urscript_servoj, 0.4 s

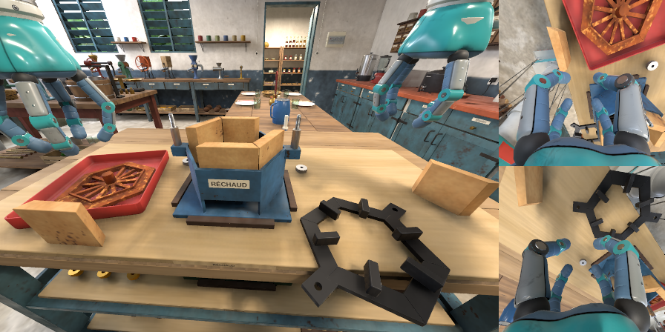R joints 86 58 -76 102 97 -87 -29, 461 -213 202, 0 0 -100, -3 100 0, 49, tips 0 -31 123, 31 0 123, 0 31 123, -30 0 123. L joints 72 75 -66 128 -86 86 108, 357 273 182, 0 0 -100, 78 63 0, 48, tips 0 31 123, 31 0 123, 0 -31 123, -31 0 123. Torso joints 505. Base. Head 6 32. Camera 166 9 271, 85 8 -52, 10 -100 0
servoj([1.4979, 1.0061, -1.3222, 1.7872, 1.6858, -1.5101, -0.5123]) # right
rq_move(157) # right
set_thumb([0.000, -0.031, 0.123]) # right
set_index([0.031, 0.000, 0.123]) # right
set_middle([0.000, 0.031, 0.123]) # right
set_ring([-0.030, 0.000, 0.123]) # right
servoj([1.2592, 1.3073, -1.1539, 2.2369, -1.5046, 1.5072, 1.8775]) # left
rq_move(157) # left
set_thumb([0.000, 0.031, 0.123]) # left
set_index([0.031, 0.000, 0.123]) # left
set_middle([0.000, -0.031, 0.123]) # left
set_ring([-0.031, 0.000, 0.123]) # left
set_torso([0.505])
set_base([0.000, 0.000, 0.0000])
set_head([0.0998, 0.5514])

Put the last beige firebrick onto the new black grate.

servoj([1.4060, 1.1943, -1.3602, 1.7687, 1.6710, -1.4354, -0.6062]) # right
servoj([1.0831, 1.4598, -1.1978, 2.3788, -1.6407, 1.3725, 1.9764]) # left
rq_move(158) # left
set_thumb([0.000, 0.031, 0.122]) # left
set_torso([0.504])
